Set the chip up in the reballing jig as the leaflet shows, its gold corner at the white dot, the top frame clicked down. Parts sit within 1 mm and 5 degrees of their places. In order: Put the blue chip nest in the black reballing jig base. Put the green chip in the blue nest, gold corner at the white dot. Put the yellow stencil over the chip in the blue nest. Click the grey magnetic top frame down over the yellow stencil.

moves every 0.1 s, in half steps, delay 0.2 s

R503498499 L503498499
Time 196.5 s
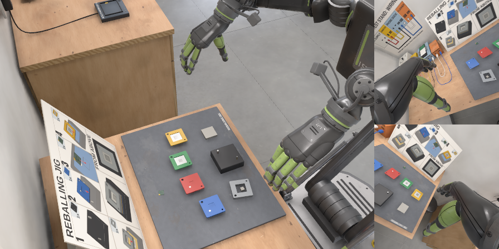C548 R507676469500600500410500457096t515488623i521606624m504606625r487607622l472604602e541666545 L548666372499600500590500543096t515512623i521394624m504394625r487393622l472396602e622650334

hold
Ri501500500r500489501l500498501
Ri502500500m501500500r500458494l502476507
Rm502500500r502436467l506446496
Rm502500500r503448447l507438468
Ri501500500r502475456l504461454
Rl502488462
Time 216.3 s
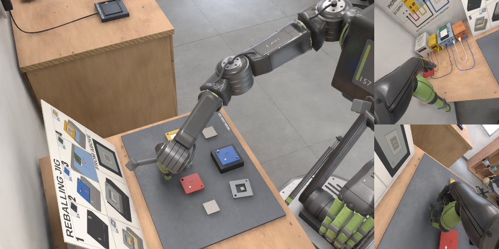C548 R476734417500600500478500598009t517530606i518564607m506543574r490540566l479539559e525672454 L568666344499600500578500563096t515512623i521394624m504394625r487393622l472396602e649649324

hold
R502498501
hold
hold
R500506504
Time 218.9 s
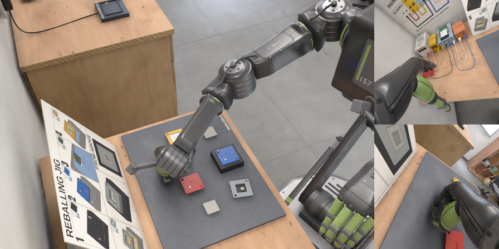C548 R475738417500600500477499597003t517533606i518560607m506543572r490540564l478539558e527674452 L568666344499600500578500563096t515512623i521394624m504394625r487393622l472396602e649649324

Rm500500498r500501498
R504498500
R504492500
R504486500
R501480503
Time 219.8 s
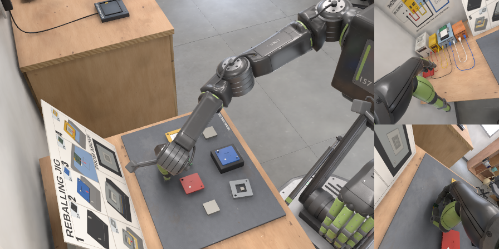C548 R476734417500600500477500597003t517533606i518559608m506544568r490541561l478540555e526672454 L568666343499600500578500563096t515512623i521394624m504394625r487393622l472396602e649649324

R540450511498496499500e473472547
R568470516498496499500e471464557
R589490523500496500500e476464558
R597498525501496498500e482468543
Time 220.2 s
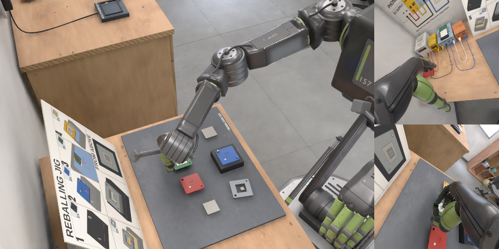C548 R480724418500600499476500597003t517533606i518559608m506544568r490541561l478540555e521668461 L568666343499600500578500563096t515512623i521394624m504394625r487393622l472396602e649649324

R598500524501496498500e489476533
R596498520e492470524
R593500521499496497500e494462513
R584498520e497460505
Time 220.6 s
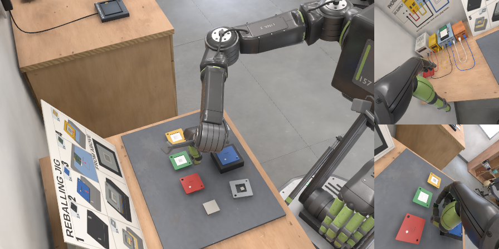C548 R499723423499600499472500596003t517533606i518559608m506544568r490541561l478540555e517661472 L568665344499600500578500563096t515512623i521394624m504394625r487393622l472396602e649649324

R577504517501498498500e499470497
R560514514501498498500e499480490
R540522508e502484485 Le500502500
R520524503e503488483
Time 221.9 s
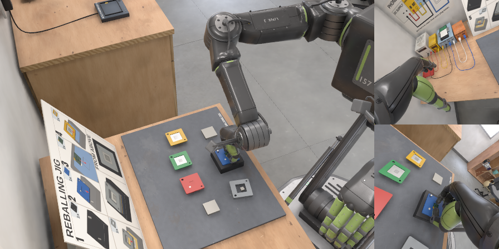C548 R523729428500600500470500595003t517533606i518559608m506544568r490541561l478540555e517650471 L568666344499600500578500563096t515512623i521394624m504394625r487393622l472396602e649649324

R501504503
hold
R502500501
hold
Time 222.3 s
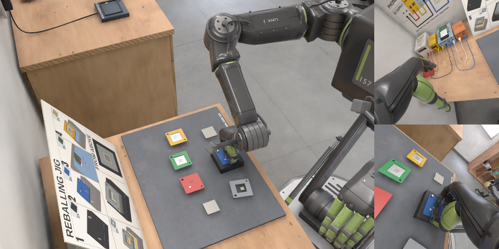C548 R522730429500600500469500595003t517533606i518559608m506544568r490541561l478540555e517651471 L568666344499600500578500563096t515512623i521394624m504394625r487393622l472396602e649649324

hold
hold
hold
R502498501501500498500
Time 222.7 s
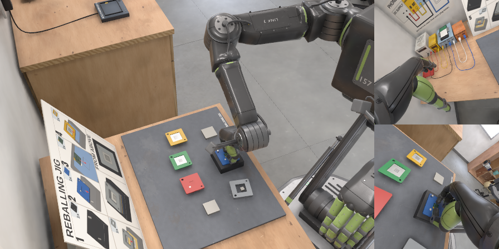C548 R522730429500600500469500595003t517533606i518559607m506544568r490541561l478540555e517651471 L568666344499600500578500563096t515512623i521394624m504394625r487393622l472396602e649649324

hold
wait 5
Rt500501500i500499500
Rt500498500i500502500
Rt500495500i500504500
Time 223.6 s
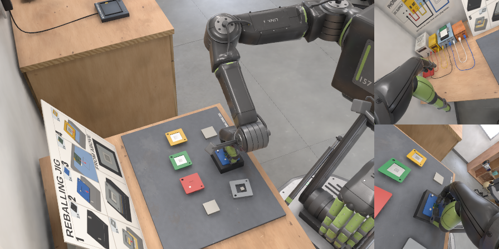C548 R522730429501600500469500595003t517533606i518559608m506544568r490541561l478540555e517651471 L568666344499600500578500563096t515512623i521394624m504394625r487393622l472396602e649649324

Rt500496500
Rt500498500
hold
Ri499501500
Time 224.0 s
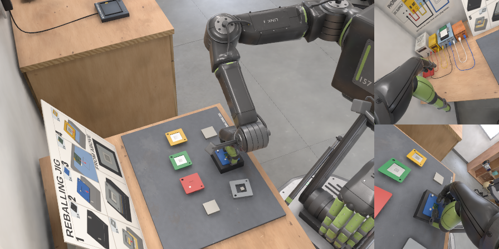C548 R522730429501600500469500595009t517529606i518563607m506544568r490541561l478540555e517651471 L568666344499600500578500563096t515512623i521394624m504394625r487393622l472396602e649649324

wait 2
R502478501e501478498
R503458502e503454499
R503448502m500500502r500500502l500500502e503452502
R503452502m500500504r500499503l501499503e504460500
R502468501m500500505e503476499
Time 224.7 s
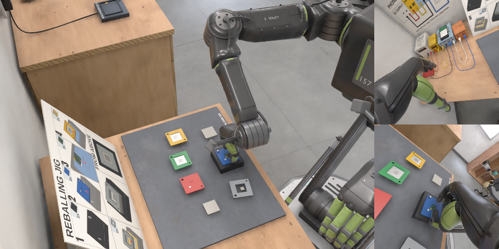C548 R522726429501600500469500595009t517529606i518564607m506544568r490541561l478540555e517647471 L568666344499600500578500563096t515512623i521394624m504394625r487393622l472396602e649649324

Rm500500502r500500502l501499502e501494498
Rm500500502r500500502l500500502
hold
hold
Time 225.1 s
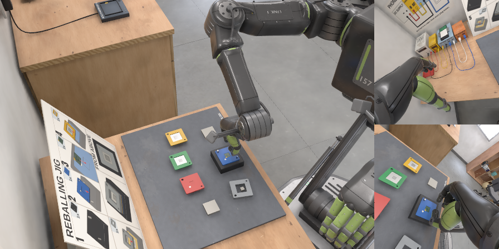C548 R523720429501600500469500595009t517529606i518564608m506543573r490540564l479539558e518641471 L568666344499600500578500563096t515512623i521394624m504394625r487393622l472396602e649649324

Rt501498504i500503505m500500505
Rt501487514i499516515m499505523
Rt501475518i500530517m497527544
Rt498465513i506536510m499552545
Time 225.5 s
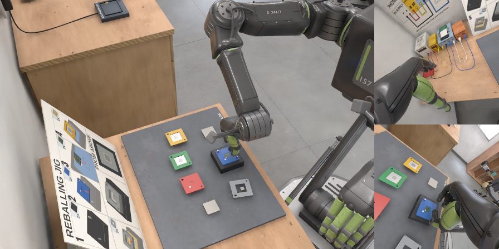C548 R523720429501600500469500595011t518528609i517566611m506543576r490540566l479539560e518641471 L568666344499600500578500563096t515512623i521394624m504394625r487393622l472396602e649649324

Rt498472504i505522503m500553528
Rt497484499i506509500m503537509
Rt498492498i503504499m502519500
hold
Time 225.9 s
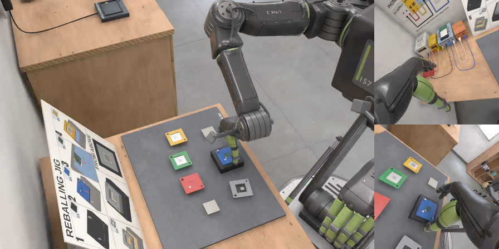C548 R523720429501600500469500595091t517493624i522603625m505594626r490540566l479539560e518641471 L568666344499600500578500563096t515512623i521394624m504394625r487393622l472396602e649649324

hold
R490486508500484500500t500510502i500494501m500495500
R476474516499464502500t500512502i500488501m500488500
R462478523497450501500t500515501i500488501
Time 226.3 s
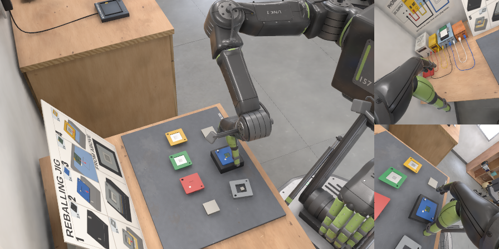C548 R522720429501600501468500595096t515488623i524605624m506606625r490540566l479539560e518641471 L568666344499600500578500563096t515512623i521394624m504394625r487393622l472396602e649649324

R454488528500444500500t500510500i500494499m500489500
R450494530500442500500t500502500i500495499m500495500
R450498530499442502500t500503500i500498500m500495500e501486567
R450498530499442502500i500497500m500496500e504488569
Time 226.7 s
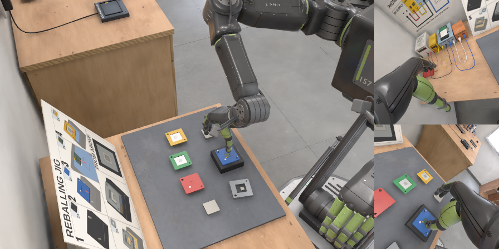C548 R514716434501600500435500576073t515504625i524592626m506592626r490540566l479539560e517637481 L568666344499600500578500563096t515512623i521394624m504394625r487393622l472396602e649649324

R450498530499442502500i500501500m500499500l500500499e505506583
R450498530499442502500i500498500m500498500l501500500e507526594
R449500532499442502500t500502500i500500499m500498500l500500499e513540600
R449498532499442502500t500500499i500498500m500499500l500500501e521532598
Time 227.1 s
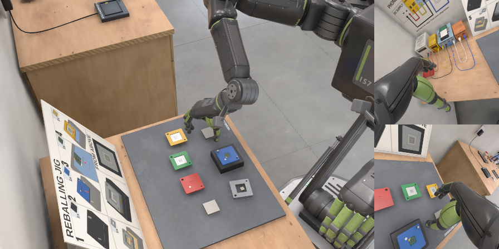C548 R503716440501600500409501542068t515506625i524589626m506589626r490540566l479539559e518636497 L568666344499600500578500563096t515512623i521394624m504394625r487393622l472396602e649650324

R450498530499442502500t500503500m500498500l500500499e528524588
R451502529499442502500t500499500m500501500l500500501e531532583
R451508529499444502500e532534574
R458524526499448502500m500501500
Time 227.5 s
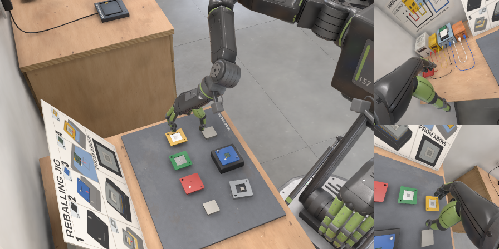C548 R492717446501600500400501499065t515507624i524588626m506587626r490540566l479539559e522642517 L568666344499600500578500563096t515512623i521394624m504394625r487393622l472396602e649650324

R468538520499454502500
R484540511500472500500
R495534504500490500500
R501520498
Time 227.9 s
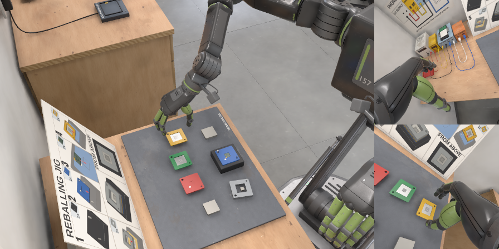C548 R483723451500600500407500464066t515506625i524587626m506588626r490540566l478539560e527648530 L568666344499600500578500563096t515512623i521394624m504394625r487393622l472396602e649650324

hold
hold
hold
hold
hold
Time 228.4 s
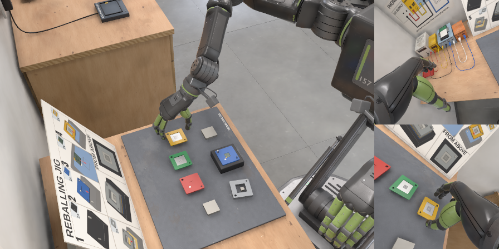C548 R483727450500600500407500462066t515506625i524587626m506588626r490540566l478539560e527650529 L568666344499600500578500563096t515512623i521394624m504394625r487393622l472396602e649650324

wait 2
R505510496500498500500
R506524494502498501500
R505526496
R503520499
R503510499
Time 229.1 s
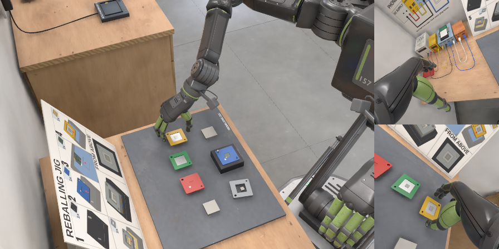C548 R484729450500600500408500461066t515506625i524587626m506588626r490540566l478539560e526650528 L568666344499600500578500563096t515512623i521394624m504394625r487393622l472396602e649650324

hold
hold
Rt500505500i500496500m500494500
Rt500511500i500490500m500488500
Ri500490500
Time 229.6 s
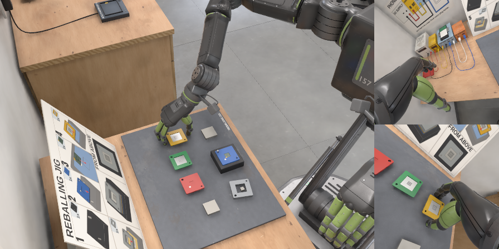C548 R484732450500600500408500461066t515506625i524587626m506588626r490540566l478539560e526651527 L568666344499600500578500563096t515512623i521394624m504394625r487393622l472396602e649650324

Rt500502500i500499500m500499500l501500499
Rt500506499i500500499m500499499r500500498l501500498
Rt501511498i499498499m500497498r500500497l501500497
Rt500510499m500495499
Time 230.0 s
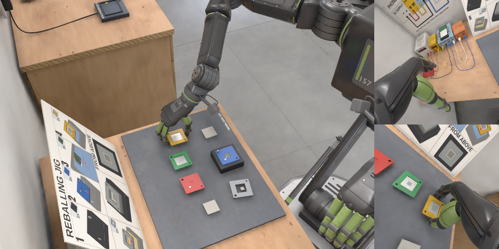C548 R484732450500600500408500461053t515512625i524580626m506580626r490540566l479539560e526651527 L568666344499600500578500563096t515512623i521394624m504394625r487393622l472396602e649650324

Rt500511499i500493500m500492499r500500497l500500497
Rr500500497
Rl500500498
Rr500500497l501501498
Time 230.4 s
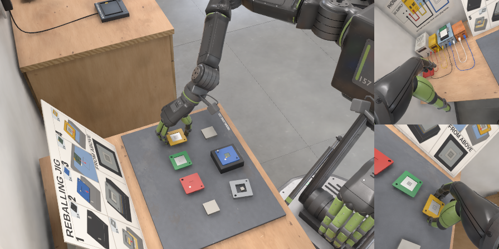C548 R484732450500600500408500461052t515514624i523582625m506581625r490540563l479539557e526651527 L568666344499600500578500563096t515512623i521394624m504394625r487393622l472396602e649650324

R502494501
R503478499t501512499r500501497l500501498
R507458497
R522444488500498500500l500500498
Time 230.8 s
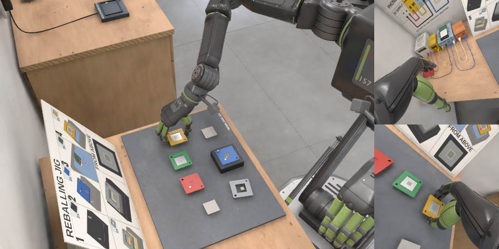C548 R484732450500600500408500461051t515513624i524580626m506580625r491540559l479540554e526651527 L568666344499600500578500563096t515512623i521394624m504394625r487393622l472396602e649650324

R543442477
R564458465r499501499l500501498
R578480454
R583494450
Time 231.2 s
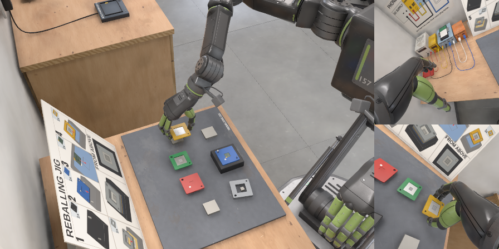C548 R486724448500600500408500461051t515513624i524580626m506580625r491541557l479541552e527649529 L568666344500600500578500563096t515512623i521394624m504394625r487393622l472396602e649650324

R585498451r500502499
R583498453
R581498454502498501500e473488434
R572504460
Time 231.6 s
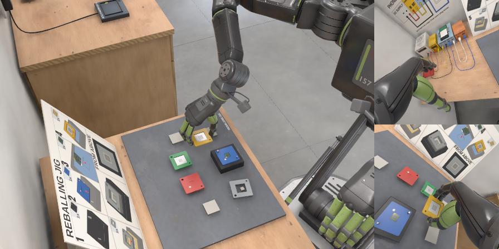C548 R505720437500600500408500461051t515513624i524580626m506580625r490542556l478542551e523648521 L568666344499600500578500563096t515512623i521394624m504394625r487393622l472396602e649650324

R558508468
R539516479
R521520489
R508516498
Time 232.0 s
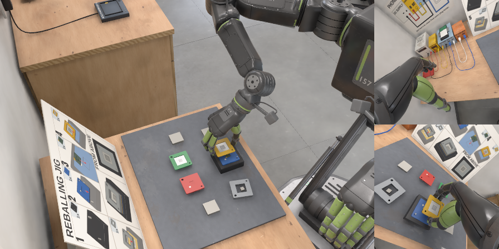C548 R519721430499600501408500460051t515513624i524580626m506580625r490543556l478542551e518647508 L568666344499600500578500563096t515512623i521394624m504394625r487393622l472396602e649650324

hold
hold
hold
hold
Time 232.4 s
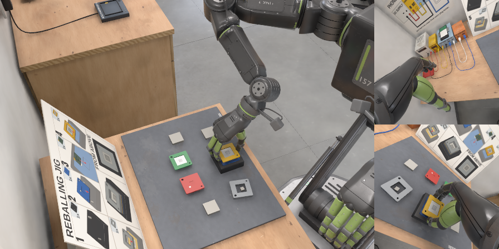C548 R522724428500600501408500460051t515513624i524580626m506580625r490543556l478542551e517649504 L568666344499600500578500563096t515512623i521394624m504394625r487393622l472396602e649650324

hold
R501500503
R501502503497500501500
R502502501
R502502501
R502504501
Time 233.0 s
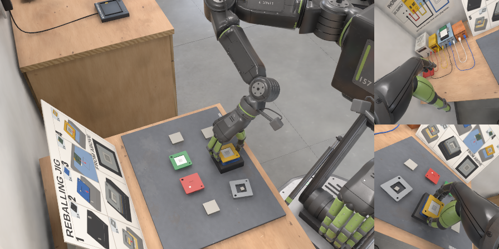C548 R522725428500600500408500460051t515513624i524580626m506580625r490543556l478542551e517649505 L568666344499600500578500563096t515512623i521394624m504394625r487393622l472396602e649650324

R502504501
R502504501
R502502501
hold
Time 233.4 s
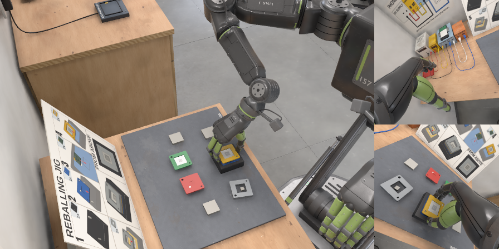C548 R522726428500600500408500460051t515513624i524580626m506580625r490543556l478542551e517650505 L568666344499600500578500563096t515512623i521394624m504394625r487393622l472396602e649650324

hold
Rt500506500i499497500m500497500
Rt499500500i500499500m500499500
Rt500498500i500502500m500502500
Rt500496500i500504500m500504500
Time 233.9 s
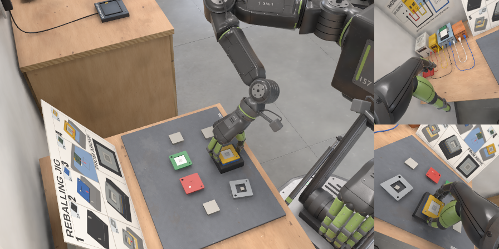C548 R522726428500600500408499460052t515513625i524580626m506580626r490543556l478542551e517650505 L568666344499600500578500563096t515512623i521394624m504394625r487393622l472396602e649650324

Rt500494500i500507500m500507500r500499502l500499501
Rr500497503l500498505
Rt500497500i500503500r500499505l500499504
Rr500499503l501498504
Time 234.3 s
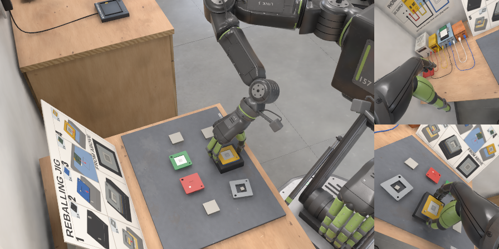C548 R522726428500600500408499460062t515508625i524585626m507585626r490542557l478541551e517650505 L568666344499600500578500563096t515512623i521394624m504394625r487393622l472396602e649650324

Rt500501500r500501505l501499504
Rr500499505l501499504
Rr500499505l500501503
Rl500500502
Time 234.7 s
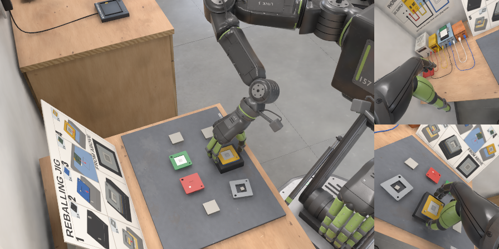C548 R522726428500600500408499460066t515506625i524587626m507587626r490541562l479539557e517650505 L568666344499600500578500563096t515512623i521394624m504394625r487393622l472396602e649650324

hold
hold
hold
R502500501
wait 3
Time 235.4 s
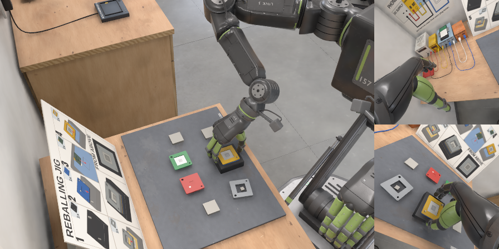C548 R522726428500600500408499460065t515507625i524587626m507587626r490540566l479539560e517650505 L568666344499600500578500563096t515512623i521394624m504394625r487393622l472396602e649650324

R502476497t500499500i500501500
R505456489500502500500
R514456462501512498500
R526468432501520498500
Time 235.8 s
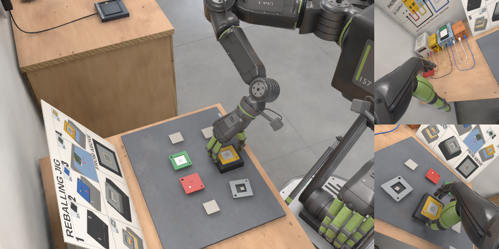C548 R522724427500600499408499460066t515507625i524587626m507587626r490540566l479539560e517650505 L568666344499600500578500563096t515512623i521394624m504394625r487393622l472396602e649650324

R530482410500522500500e493488371
R531496409502522501500
R527514423501522498500
R521530444501518498500
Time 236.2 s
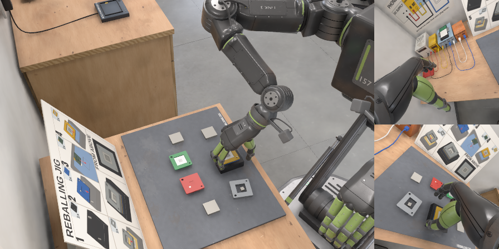C548 R527718412500600500404500473066t515506625i524588626m507587626r490540566l479539560e516646487 L568666344499600500578500563096t515512623i521394624m504394625r487393622l472396602e649650324

R511536471500510500500
R505532492
R502518501
R500504504
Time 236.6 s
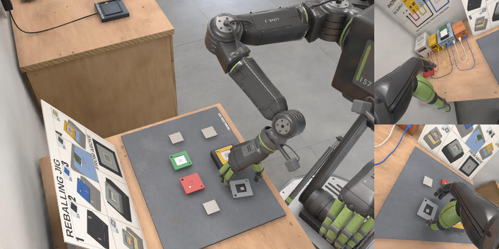C548 R530724402501600501401501484066t515506625i524588626m507587626r490540566l479539560e518650469 L568666343499600500578500563096t515512623i521394624m504394625r487393622l472396602e649650324

hold
hold
hold
R502514501
R501528503497500501500
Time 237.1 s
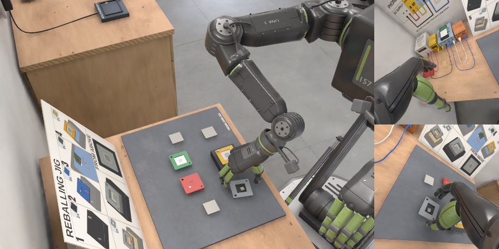C548 R531726402501600501401501484066t515506625i524588626m507587626r490540566l479539560e518651468 L568666344499600500578500563096t515512623i521394624m504394625r487393622l472396602e649650324

R501530503
R499520502
R502512501
hold
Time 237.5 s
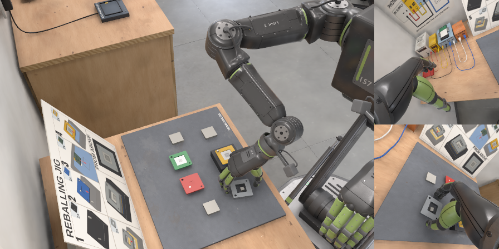C548 R530731402501600500401501484066t515506625i524588626m507587626r490540566l479539560e518654468 L568666343499600500578500563096t515512623i521394624m504394625r487393622l472396602e649650324

hold
Rt500505500i500495500m500494500
Rt500511500i500489500m500489500
Ri500489500
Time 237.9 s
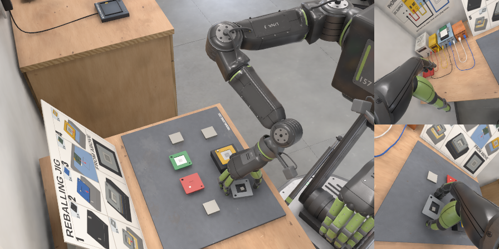C548 R531733402500600500401500484066t515506625i524588626m506588625r490540566l479539560e518655468 L568666344499600500578500563096t515512623i521394624m504394625r487393622l472396602e649650324

Rt500503500i500499500m500497500
Rt500506499i499500499m500499499r500500498l500501498
Rt501510499i499497500m500497499r500500497l501500497
Ri499496500l501501497
Rt501511499i500492500m500492499r500500497l501501497
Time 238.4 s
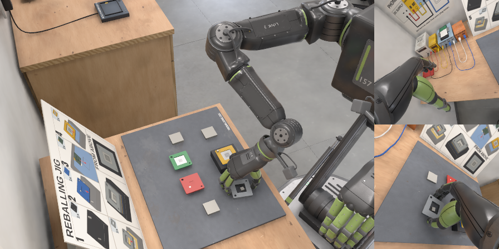C548 R530733402500600500401500484054t515513625i524582626m506582625r490540566l478539559e518655468 L568666344499600500578500563096t515512623i521394624m504394625r487393622l472396602e649650324

Rr500500497
Rl500500498
Rr500500497l500500498
R501496503
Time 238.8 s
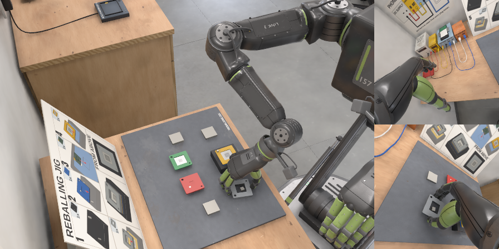C548 R531733402501600500401500484051t515514624i524581626m507581625r490540561l479540555e518655468 L568666344499600500578500563096t515512623i521394624m504394625r487393622l472396602e649650324

R502482501500502500500i499493499r500501497l500501498
R502466501500506500500
R500452504500526500500
R497448512500546500500r499501498l500501498
R496452521500556500500
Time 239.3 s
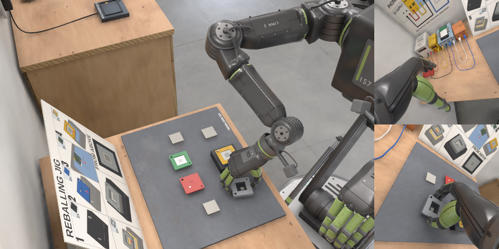C548 R531730402501600500401501486051t515514625i524580625m507580625r490541558l479541553e518654468 L568666344499600500578500563096t515512623i521394624m504394625r487393622l472396602e649650324

R494462529502558501500e506466483
R490474539502560501500m500495499r500502499e509444482
R488482542500560500500e509442489
R487490544500558500500e507454497
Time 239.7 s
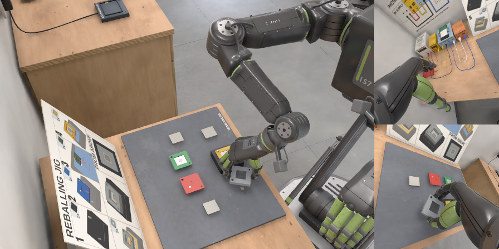C548 R529720406500600500403500523051t515514625i524580625m507580625r490541556l478542551e519649465 L568666343499600500578500563096t515512623i521394624m504394625r487393622l472396602e649650324

R485496547500560500500e503472502
R485498547502560501500e497490512
R485500547502558501500e494504517
R486502548500558500500e496494518
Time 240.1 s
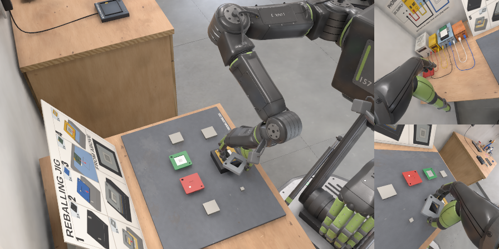C548 R526718415500600500422500563051t515514625i524580625m507580625r490543556l478542551e520639464 L568666343499600500578500563096t515512623i521394624m504394625r487393622l472396602e649649324

R486506548500554500500e497494517
R489514536500536500500e495504516
R495522523501516498500
R498514511
